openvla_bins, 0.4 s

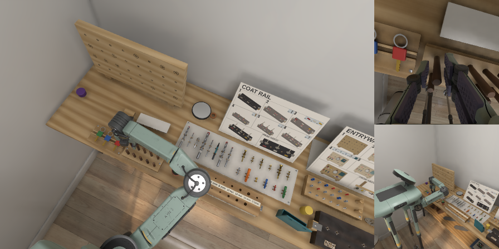R -271 92 1062, -7 40 92, 98 18 0, 26. Base. Camera 1100, 7 -40 -92

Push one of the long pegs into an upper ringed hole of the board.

128 128 128 128 128 128 0 128 128 128
